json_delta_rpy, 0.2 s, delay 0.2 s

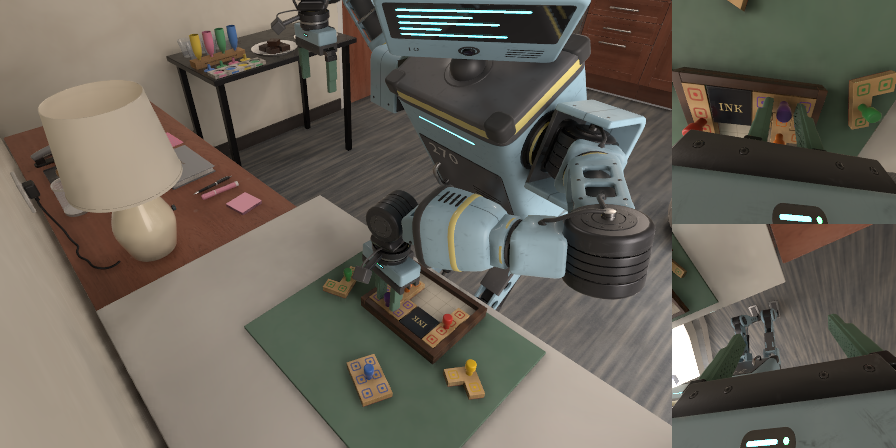R 325 -285 337, 0 0 -100, 0 -100 0, 110. L 458 167 55, 1 0 -100, 4 -100 0, 29. Base. Camera 833 611 714, -40 -67 -63, -84 54 -5

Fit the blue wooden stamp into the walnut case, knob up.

{"left": {"position": {"x": 0.1, "y": -0.1, "z": 16.1}, "grip": 0.37}}
